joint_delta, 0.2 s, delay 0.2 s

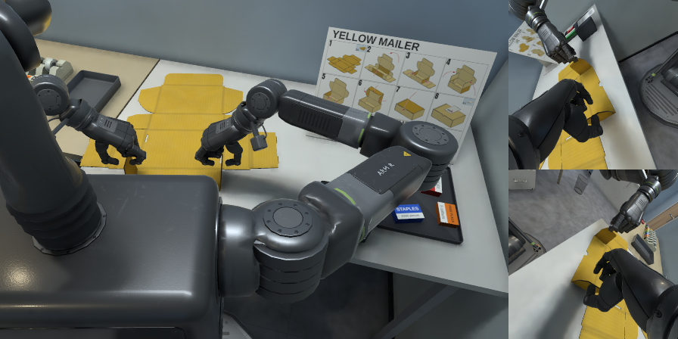R joints 80 54 -83 117 100 -57 -34, 379 -116 78, 0 0 -100, 0 100 0, 14, tips 17 26 106, 17 66 108, 6 44 74, -10 41 66, -21 39 60. L joints 49 43 -44 116 86 -81 -32, 379 111 78, 0 0 -100, 0 100 0, 13, tips 17 -27 106, 17 -66 108, 6 -44 74, -10 -40 66, -22 -39 60. Torso joints 254. Base. Camera -157 -172 712, 64 -3 -77, -2 -100 3

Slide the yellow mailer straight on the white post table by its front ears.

R462490486484469529484492t500505500i500495500m500499500r500499501l501500501 L463500485485471532468492t500495500i500505500m500501501r500500500l501500501
